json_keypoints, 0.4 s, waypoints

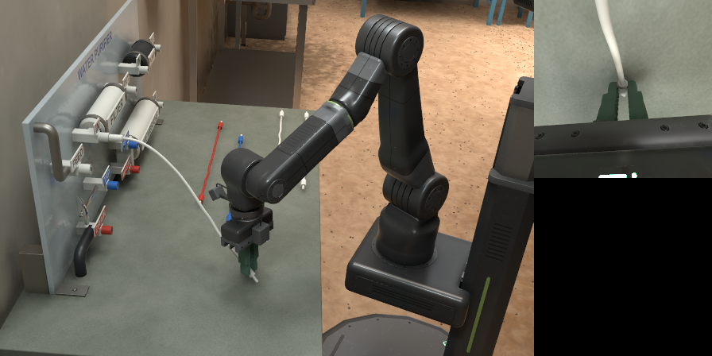R 294 414 32, -7 1 -100, -21 -98 0, 12. Base. Camera -177 1373 890, 36 -78 -52, -90 -44 5
{"arm": {"points": [303.1, 412.9, 151.2, 297.4, 429.8, 31.5, 291.0, 398.9, 31.5]}, "base": [0.0, 0.0, 0.000]}

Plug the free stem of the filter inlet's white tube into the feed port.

{"arm": {"points": [323.6, 417.1, 197.7, 321.1, 440.7, 79.6, 310.0, 423.7, 78.2]}, "base": [0.1, 0.1, 0.000]}
